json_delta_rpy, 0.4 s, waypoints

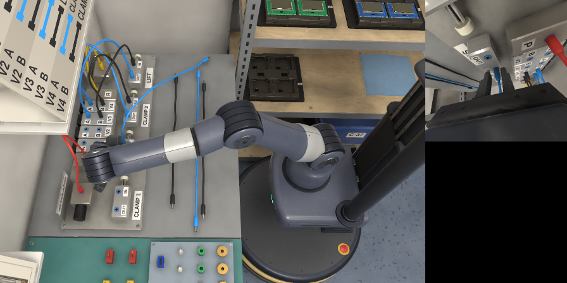R 644 14 70, -4 -65 -76, 100 -6 -1, 23. Base. Camera 426 545 1073, -4 -48 -88, -100 1 4

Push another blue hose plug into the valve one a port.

{"arm": {"position": {"x": -25.7, "y": 0.9, "z": 14.4}, "rotation": {"roll": 10.9, "pitch": -0.4, "yaw": 21.3}}, "base": {"forward": -0.1, "left": 0.0, "turn_left": 0.0}}
